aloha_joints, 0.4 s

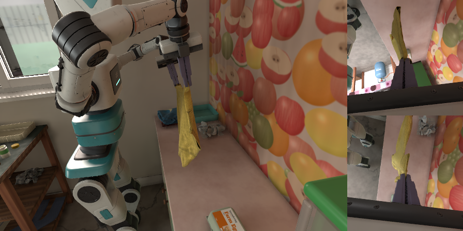R joints 146 45 -117 100 -47 82 -45, 430 -168 491, 15 27 -95, 98 6 17, 3. L joints 101 65 -81 120 118 -64 -35, 414 110 412, 16 -66 -73, 98 5 18, 2. Torso joints 388. Base. Camera 324 -884 701, 6 90 -43, 99 -10 -8
[1.763, 1.126, -1.410, 2.088, 2.059, -1.111, -0.616, 0.02, 2.542, 0.791, -2.039, 1.754, -0.827, 1.428, -0.793, 0.02, 0.388, 0.000, 0.000, 0.000]

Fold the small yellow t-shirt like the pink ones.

[1.724, 1.067, -1.418, 1.982, 2.027, -1.089, -0.705, 0.00, 2.493, 0.768, -2.041, 1.700, -0.900, 1.369, -0.829, 0.00, 0.389, 0.000, 0.000, 0.000]
